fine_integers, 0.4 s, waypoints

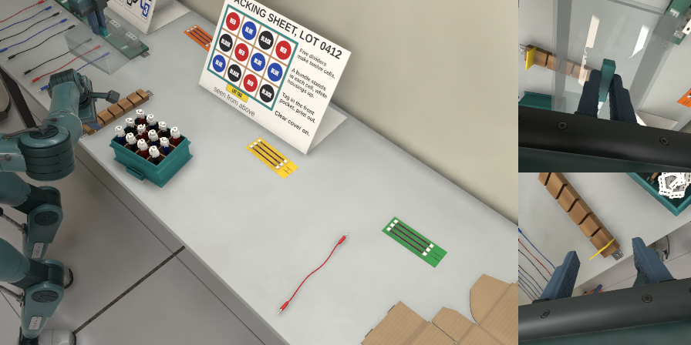R 389 71 119, 11 45 -89, -2 -89 -45, 66. L 438 300 212, 1 0 -100, 77 64 1, 13. Base. Camera 561 -1005 1132, 15 60 -78, 97 -25 0
38896,7102,11885,-26709,563,-1380,6578,43820,30002,21190,13327,28361,48,1330,0,0,0

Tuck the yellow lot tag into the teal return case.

37274,9140,10798,-27129,-2333,-4300,6578,47344,24534,22196,12924,28496,89,0,2,-1,0
